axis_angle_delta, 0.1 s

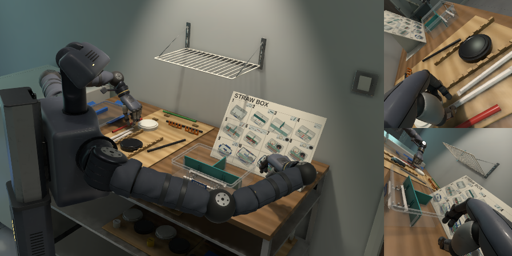R 657 -227 916, 9 49 -87, 14 86 50, 26, tips 15 26 124, 24 67 125, 6 67 125, -10 40 66, -22 39 59. L 426 498 843, 0 0 -100, -45 89 0, 5, tips 15 -32 124, 15 -61 126, 6 -43 74, -10 -40 66, -21 -39 60. Base. Camera -247 -1222 1705, 46 78 -43, 87 -48 6

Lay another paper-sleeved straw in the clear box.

right position: 0.0 0.0 0.0; gripper: 2.6; thumb: 0.0 0.0 0.0; index: 0.1 0.1 0.0; middle: 0.0 0.0 0.0; ring: 0.0 0.0 0.0; little: 0.0 0.0 0.0
left position: 0.3 0.1 -1.3; rotation: -0.17 -0.89 0.43 0.1; gripper: 0.5; thumb: 0.0 0.0 0.0; index: 0.0 0.0 0.0; middle: 0.0 0.0 0.0; ring: 0.0 0.0 0.0; little: -0.1 0.0 0.0
base: 0.0 0.0 0.0
